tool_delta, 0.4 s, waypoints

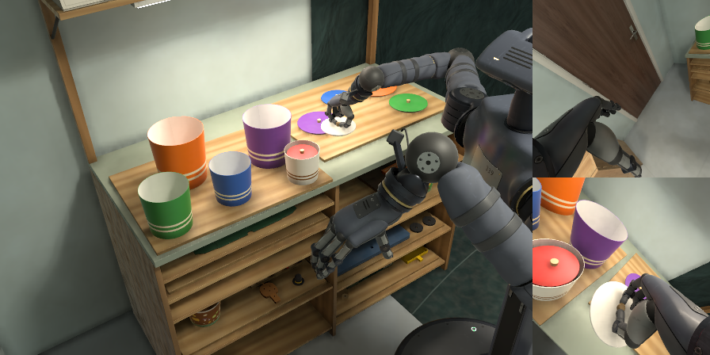R 179 922 1519, 0 100 1, -70 -1 71, 3, tips 18 34 106, 18 58 108, 7 45 63, -10 43 56, -22 41 51. L 105 651 653, 0 100 0, 99 0 12, 96, tips 15 12 123, 21 -106 124, 4 -106 125, -13 -107 122, -28 -104 102. Base. Camera 1056, -4 59 81, 100 6 0

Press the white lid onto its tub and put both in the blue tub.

R611518485501500476498t501504497i501496498m500500500r500500500l501499501 L500500500 B500500500
